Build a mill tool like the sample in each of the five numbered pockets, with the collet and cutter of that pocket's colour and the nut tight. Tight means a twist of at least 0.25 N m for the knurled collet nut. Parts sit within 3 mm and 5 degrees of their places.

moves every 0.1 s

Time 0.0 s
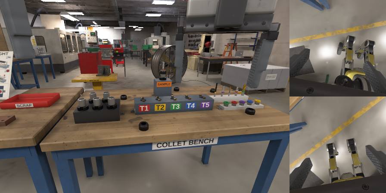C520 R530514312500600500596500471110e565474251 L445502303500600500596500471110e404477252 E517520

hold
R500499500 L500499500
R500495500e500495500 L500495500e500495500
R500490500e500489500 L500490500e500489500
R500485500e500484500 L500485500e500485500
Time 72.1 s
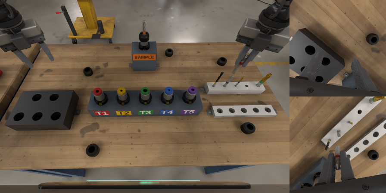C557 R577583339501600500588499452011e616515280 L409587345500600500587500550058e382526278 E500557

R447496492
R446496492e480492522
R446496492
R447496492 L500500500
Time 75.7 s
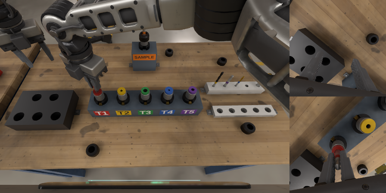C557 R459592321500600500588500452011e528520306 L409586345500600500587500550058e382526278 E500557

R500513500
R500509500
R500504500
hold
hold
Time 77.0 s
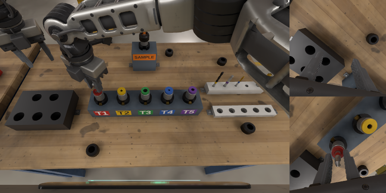C557 R459592321500600500588500452023e528521306 L409586345500600500587500550058e382526278 E500557

R503469500
R510474502
R521482505
R536491507
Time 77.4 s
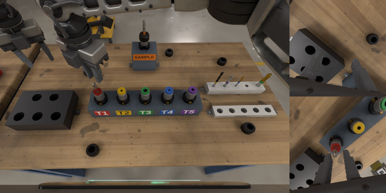C557 R464581322500600500588501452023e534514307 L409586345500600500587500550058e382526278 E500557

R546497509
R550502509
R550505510e545495503
R550507510
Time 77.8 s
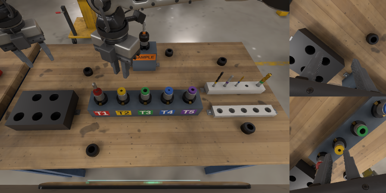C557 R484581326499600500588501452023e554511310 L409586345500600500587500550058e382526278 E500557

R551507510
R551508509
R550507510
R550507510
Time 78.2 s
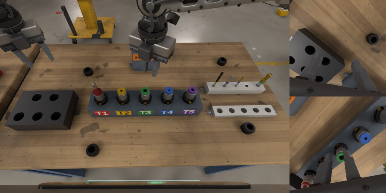C557 R507584331499600500588501452023e574512308 L409587345500600500587500550058e382526278 E500557

R551507509
R551507510e537500485
R550507510
R550507510
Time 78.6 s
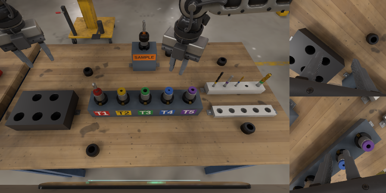C557 R529587335499600500588501452023e590513302 L409587345500600500587500550058e382526278 E500557

R551508509
R551507510
R550507510
R550507510
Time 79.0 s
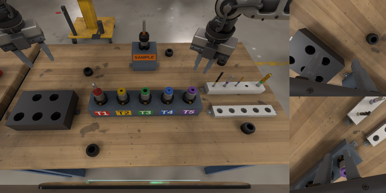C557 R551590339499600500588501452023e603516293 L409587345500600500587500550058e382526278 E500557

R548507509
R544506508e515502485
R535505507e509501491
R523503505
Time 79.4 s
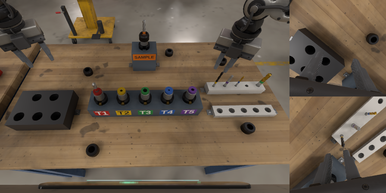C557 R570593343499600500588501452023e610518287 L409587345500600500587500550058e382526278 E500557

R512502502
R504501501
hold
hold
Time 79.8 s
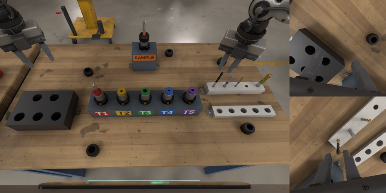C557 R573594344500600500588500452023e611519286 L409587345500600500587500550058e382526278 E500557

R500506500
R500513500500500499500
R500523500
R500530500
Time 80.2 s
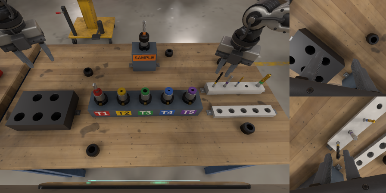C557 R573601344500600500588500452023e610521287 L409587345500600500587500550058e382526278 E500557

R500533500
R500531500
R500525500
R500517500
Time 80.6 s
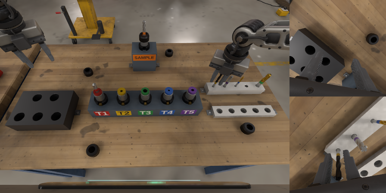C557 R573614344500600500588500452023e608527289 L409587345500600500587500550058e382526278 E500557

R500508500
hold
R500500500
R500500500500500500477
hold
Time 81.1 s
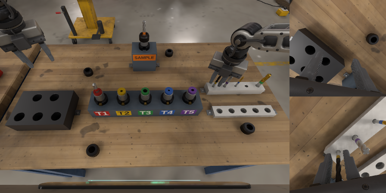C557 R573615344500600500588500452023e608528289 L409587345500600500587500550058e382526278 E500557

hold
hold
R500499500
R500494500
R500485500
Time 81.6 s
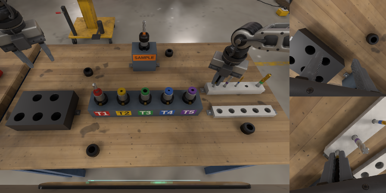C557 R573614343500600500588500452007e608527289 L409587345500600500587500550058e382526278 E500557

R500471500e504484496 Le500500501
R499459500
R495451498
R489450497
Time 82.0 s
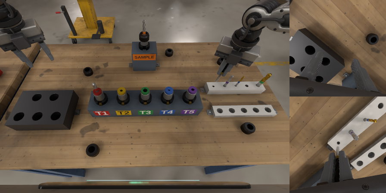C557 R572597343500600500588500452007e611519287 L409586345500600500587500550058e382525278 E500557

R477460495
R464472492
R454484490
R449491488e478489519
